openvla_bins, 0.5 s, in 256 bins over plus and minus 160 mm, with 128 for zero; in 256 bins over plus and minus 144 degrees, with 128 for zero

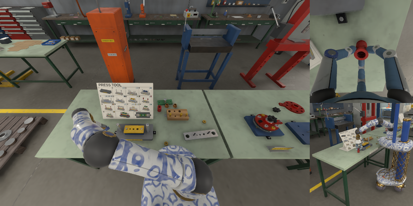R -375 223 718, 1 64 77, -59 62 -52, 29, tips 0 -23 146, 19 12 145, -19 12 146. Base. Head 0 50. Camera 1603, 0 -65 -76

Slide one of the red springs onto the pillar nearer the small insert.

157 78 84 128 129 129 26 128 128 128 128 128 128 128 128 128 128 128 128 128 128
